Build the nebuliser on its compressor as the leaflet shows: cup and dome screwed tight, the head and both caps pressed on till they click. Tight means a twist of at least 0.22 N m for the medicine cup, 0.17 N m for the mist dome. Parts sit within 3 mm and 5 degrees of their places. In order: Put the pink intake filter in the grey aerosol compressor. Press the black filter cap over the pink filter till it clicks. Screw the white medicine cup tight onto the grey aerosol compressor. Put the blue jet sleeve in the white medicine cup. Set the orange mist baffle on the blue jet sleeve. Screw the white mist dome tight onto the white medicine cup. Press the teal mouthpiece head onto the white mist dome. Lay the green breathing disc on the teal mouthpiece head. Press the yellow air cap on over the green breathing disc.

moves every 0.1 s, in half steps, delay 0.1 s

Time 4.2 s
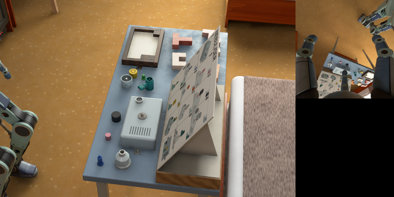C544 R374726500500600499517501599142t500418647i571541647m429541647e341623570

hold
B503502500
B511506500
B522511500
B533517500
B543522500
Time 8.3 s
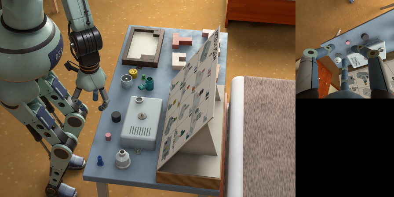C544 R453770519500600500592500539041t500467647i523513647m477513647e425641568

R517554498500536500500t500504499i493496498m507496498
R517556498500536500500t500513494i480489490m520489490
R517554498500534500500t500505498i494496497m506496497
R517550498498532499500t500512497i490494495m510494495
R511544499498530499500t500496503i511506505m489506505
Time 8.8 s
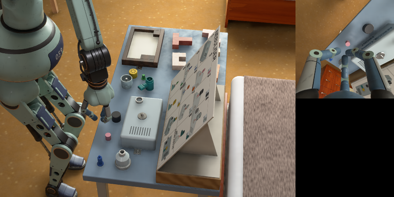C544 R457785519500600500600500507011t500482643i510506642m490506642e432651561

R510540498500526500500t500495503
R510532498500518500500
R507526501500510500500
R503520500
R500516500
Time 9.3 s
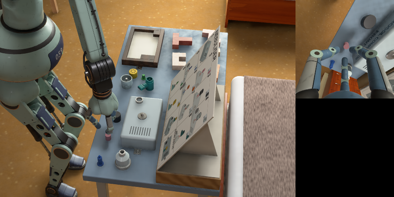C544 R459793518500600500600500492030t500477646i520511646m480511646e435657558

R500508500
hold
hold
hold
R504520501
R509538502
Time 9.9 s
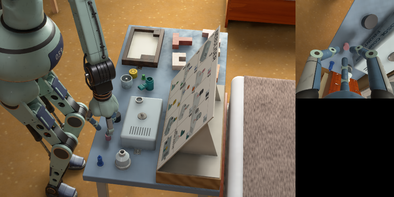C544 R460796519500600500600500493030t500477647i520511646m480511646e436659557

R507544501
R502540501t500505500i496498500m504498500
R500526500498502499500
R500510500t500505500i496498500m504498500
R499502502500500500500t500504500i496498500m504498500
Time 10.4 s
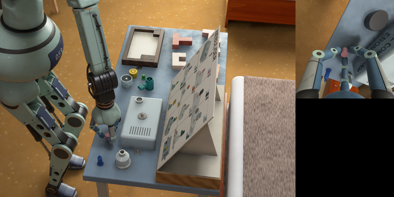C544 R461804519500600500600500492022t500482647i516510646m484510646e439665554

Rt500504499i495497498m505497498
Rt500514493i483490490m517490490
Rt500520489i476486483m524486483
R500498500t500518490i478487485m522487485
R500488500t500518490i477487485m523487485
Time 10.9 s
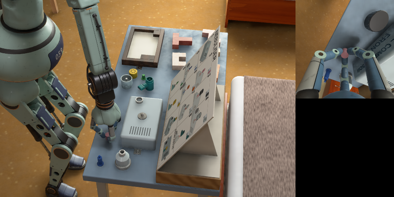C544 R461804519500600500600500492013t500486645i513507645m487507645e439665554

R500474500
R502456501500498500500
R506442505500492500500
R521436525500476500500
R537440546500458500500
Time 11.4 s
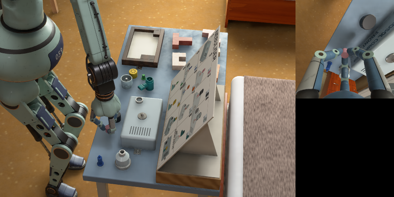C544 R462792521500600500600500500013t500486645i513507645m487507645e436656560

R551456563500448500500
R557472573502448501500
R561478577502448501500i478488486m522488486
R558482574501450498500
R553488567501456498500
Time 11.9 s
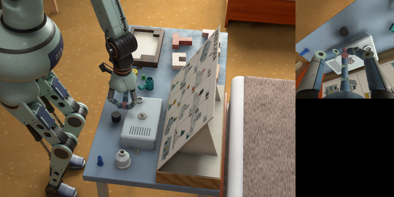C544 R478783540500600499588500547013t500486645i513507645m487507645e441649574

R545494555502462501500
R530502536500476500500t500517491m521488486
R516512521501490498500
hold
R502504501
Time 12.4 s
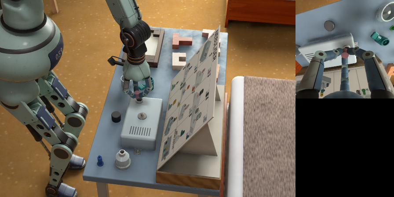C544 R485784549500600500577500564013t500486645i513508645m487507645e445650579

Rt500516491i479488486
hold
hold
R502504501
R506508502
R507510504
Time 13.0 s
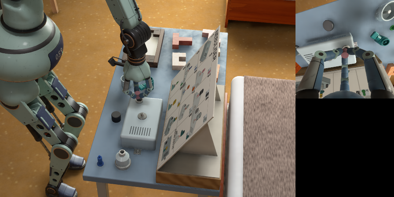C544 R486785550500600500577500563013t500486645i513507645m487507645e446651579

R506510502
hold
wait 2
R502502501
R503504500500502500500
R500508500500516500500
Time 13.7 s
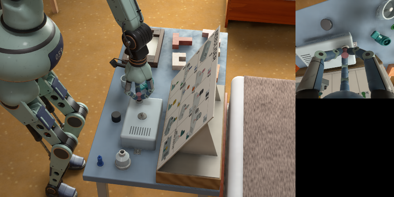C544 R487786550500600500578500563013t500486645i513507645m487507645e447652578

R500510500500530500500
R500512500500536500500
R500512500500534500500
R500508500500520500500
hold
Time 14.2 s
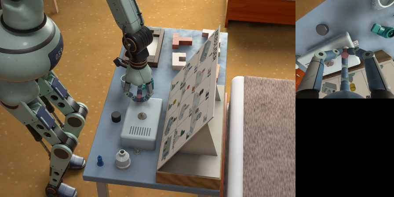C544 R487789550500600500591500541013t500486645i513507645m487508645e448654578

R500504500500502500500
Rt500517490i478489486m521488486
hold
Rt500513493i482491490m517491490
Rt500504498i494497497m506497497
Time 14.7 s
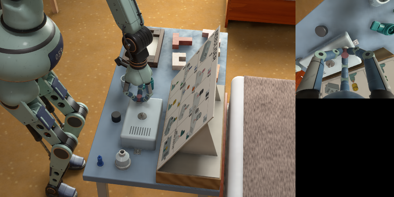C544 R487789550501600500592499539013t500486645i513507645m487508645e448654578

Rt500499500i501500500m499500500
Rt500497500i503501500m497502500
Rt500496500i505503501m497503500
hold
Rt500498500m499501500
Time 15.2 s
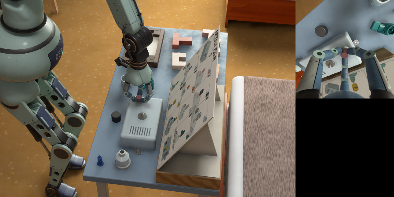C544 R487789550500600500592499539020t500481646i514508644m484510645e448654578

Rt500498500i503502501m498500500
Rt500497501i502501501m498501501
Ri502501501m497501501
hold
Rt500499500i501501500
hold
R498498499t500494500i505503500m495503500
R494484498t500493500i506504500m494504500
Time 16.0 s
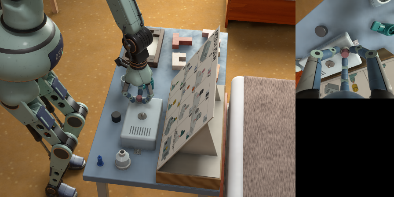C544 R487789550500600500592500539030t500477646i520511646m480511646e448654578

R485472496500504500500
R462478487500522497500
R437492476499540494500
R425504469499550494500
R423516470501554493500
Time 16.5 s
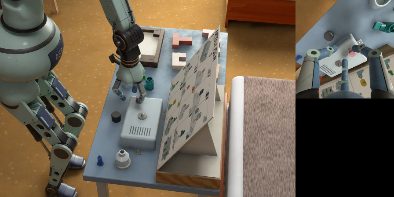C544 R476785546503600500598497519043t500470647i526515646m475515646e440648575

R444532480501544496500
R469546487500530497500
R488542495501514498500
R496532499
R500516500
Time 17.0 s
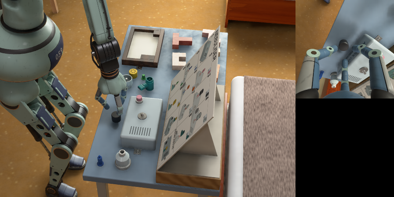C544 R466794542507600499599493490044t500470647i526515646m475515646e441653568

R502506501
hold
R500500500
R500502500
R500516500
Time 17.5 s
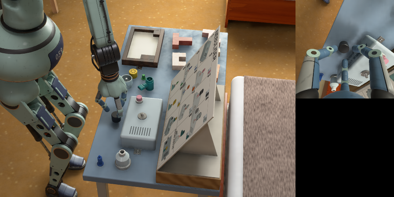C544 R466796542507600499599493490044t500470647i526515646m475515646e441653568

R500530500
R500536500
R500532500t500506500i495497500m504497500
R498520499t500504499i496498499m503498499
R500508500t500514495i483490493m517490493
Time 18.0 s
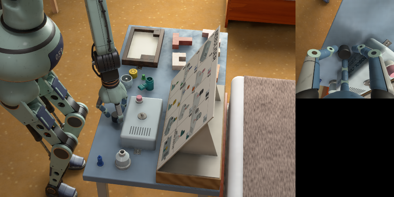C544 R466804542507600499599493490037t500474646i523513646m477513646e444659565

R500502500t500504500i496498500m503498500
Rt500498501i502501501m498501501
Rt500511495i486492493m514492493
Rt500524487i471483480m529483480
R500498500t500530482i464479471m536479472
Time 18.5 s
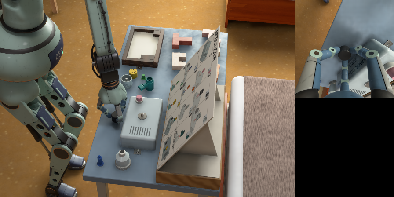C544 R466804542507600499599493490027t500478645i518510644m481511644e444660565

R500486500i466480473
R500472500m534480473
R502452501500494500500
R507436504500482500500
R526426509499458502500
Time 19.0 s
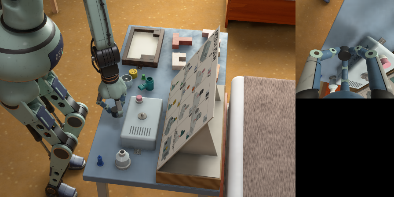C544 R467794542507600499600493496025t500479645i517510644m482511644e440652569

R550424518500436503500
R568434525502428501500
R575450528502426501500
R566482526502438501500
R550514521501454498500
